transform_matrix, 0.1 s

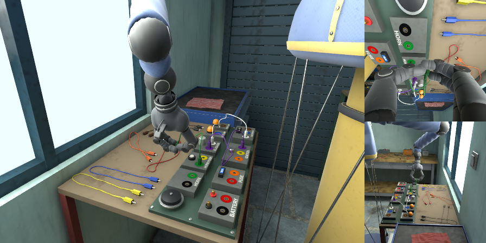R 550 -40 120, -18 -36 -91, 87 -49 2, 0, tips 0 -10 159, 15 0 157, -15 18 162. Base. Camera 600 581 453, -10 -93 -36, -99 10 1
matrix: 0.457 0.870 -0.184 0.550 0.792 -0.493 -0.360 -0.040 -0.404 0.019 -0.915 0.120; gripper: 0.000; thumb: 0.000 -0.010 0.159; index: 0.015 0.000 0.157; middle: -0.015 0.018 0.162
base: 0.000 0.000 0.000

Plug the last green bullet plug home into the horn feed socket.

matrix: 0.340 0.904 -0.258 0.533 0.773 -0.425 -0.470 -0.026 -0.535 -0.040 -0.844 0.115; thumb: 0.000 0.010 0.145; index: 0.015 -0.010 0.149; middle: -0.015 -0.008 0.146
